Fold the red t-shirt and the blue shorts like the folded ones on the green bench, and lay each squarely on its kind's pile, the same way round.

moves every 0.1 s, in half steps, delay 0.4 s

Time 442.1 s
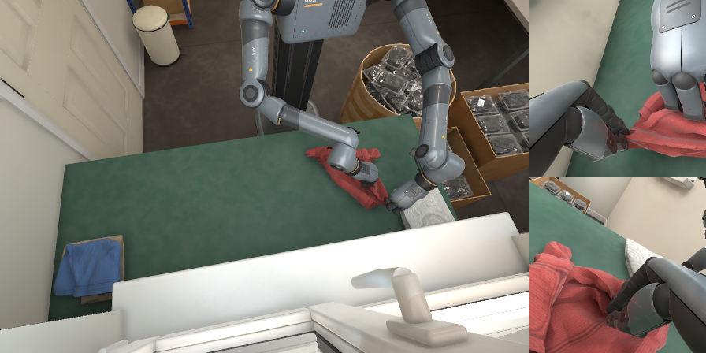C568 R595733345514599502598487486000t516539624i524550625m506552625r487549621e495684401 L611726320500600500577500564000t515463624i524449625m506452625r487452621e640667421

R500500500500500500500t507540478i498476488m500488494
Rt507538479
Rm500488493
hold
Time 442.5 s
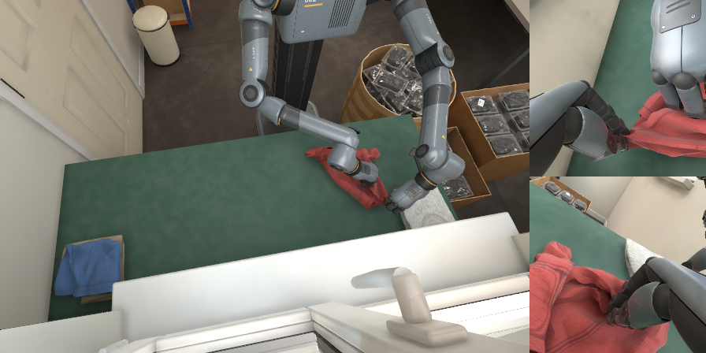C568 R595733345514599502598486486000t516542624i524550625m506550625r487548621e495684401 L611726320500600500577500564000t515463624i524449625m506452625r487452621e640667421

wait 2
R496494500502502500500 L500498500500498500500
R492488497502504500500
R486482495500506500500e482492494 L500500500500496500500
R483480492500508502500
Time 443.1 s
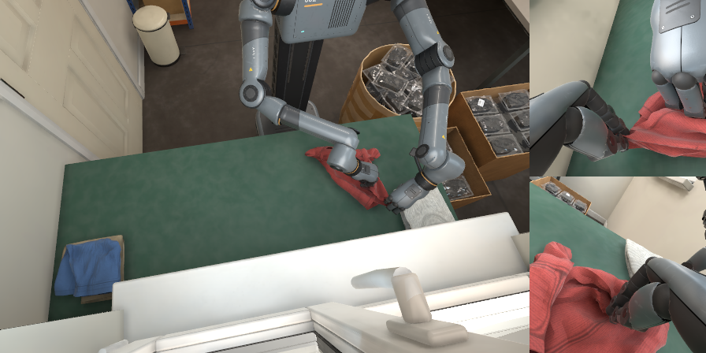C568 R595734345514599502598486486000t514544624i524548624m506550625r487548621e495684401 L611726320500600500577500564000t515463624i524449625m506452625r487452621e640667421

R483480490502508502500 L500500500500496500500
R483484490502508500500 L498498500500496500500
R481488490502510500500 L498500500500494500500
R479488488502510502500t502499500i500503500m500501499r500504500 L500500500500494500500
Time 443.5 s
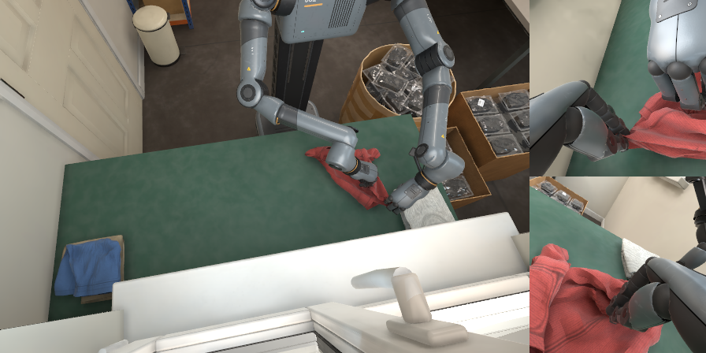C568 R592730344513599502597487482000t514544624i524548624m506550625r487548621e492683400 L611726320500600500575500566000t515462624i524449625m506452625r487452621e640667421

R477488486500510502500t502498500i500504501m500502500 L500500500500494500500
R479490486500512502500t501498499m500502500 L500500500500494500500
R479492486502512502500t500502498i500499499 L500502500500494500500
R477492486502510502500t500502499 L500500500500494500500
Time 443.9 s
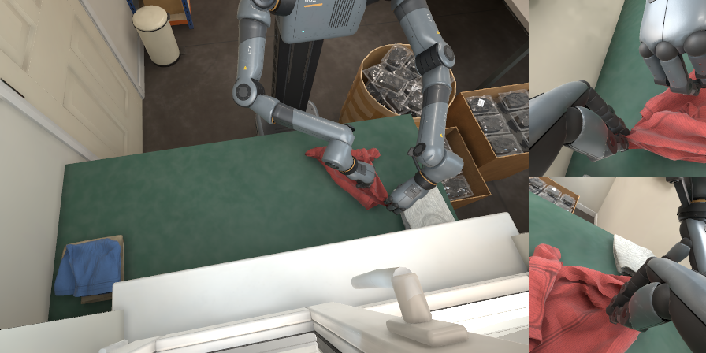C568 R588727342513599503596488475000t515544624i524550625m506550625r487549620e488682400 L611726320500600500572500569000t515462624i524449625m506453625r487452621e641667422

R478492484500510502500t501504499i500498499m500499500 L500500498500494500500
R478494484500512502500t501504499 L498500498500492500500
R478494484502512502500 L498500500500494500500
R478496484502510502500m500499499 L500500500500494500500
